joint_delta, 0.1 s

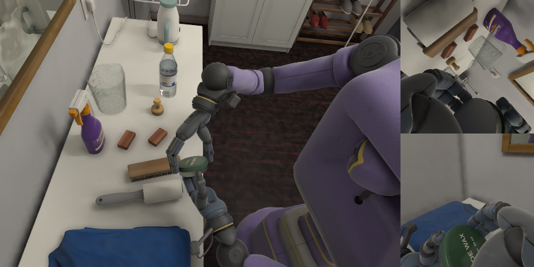R joints 37 36 -18 112 67 -73 40, 511 -170 207, -13 67 -73, 98 18 -1, 73, tips 16 9 107, 26 98 103, 7 98 103. L joints 37 -5 -41 67 120 -40 82, 521 -152 185, 13 -66 74, -13 73 67, 61, tips 18 -3 106, 26 -79 106, 7 -79 106. Torso joints 338. Camera 633 126 735, -22 -56 -80, -97 23 11

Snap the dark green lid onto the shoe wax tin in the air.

R508497498489501499495509t500479497i500498502m500498502 L500500499501499500501485t501461493i500529494m500516498
